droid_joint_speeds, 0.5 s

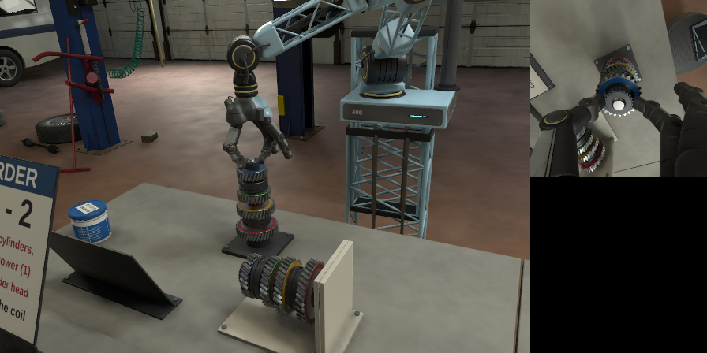R joints -29 53 -71 103 -125 -67 -31, 683 -200 1190, 0 -1 -100, -87 48 0, 40, tips 0 -33 176, 30 96 175, 0 30 178, -30 100 175. Torso joints 695. Base. Camera 1664 372 1628, -81 -44 -40, -45 89 -7

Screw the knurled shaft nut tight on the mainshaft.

[-0.08, 0.22, -0.24, 0.00, 0.22, -0.21, 1.54, 0.84, 0.000, 0.000, 0.000, 0.000, 0.000, 0.000, 0.000, 0.000, 0.000, 0.000, 0.000, 0.000, 0.000, 0.000, 0.000, 0.000]
